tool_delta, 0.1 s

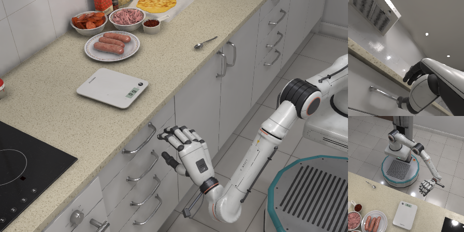R -68 1111 1117, -64 22 73, -6 -97 24, 52, tips 21 30 176, 30 103 178, 6 103 177, -18 104 173, -39 107 155. Camera 1941, -2 66 75, 100 3 0

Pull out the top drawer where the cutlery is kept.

R523480510498503487501t500500500i500500500m500500500r500500500l500500500
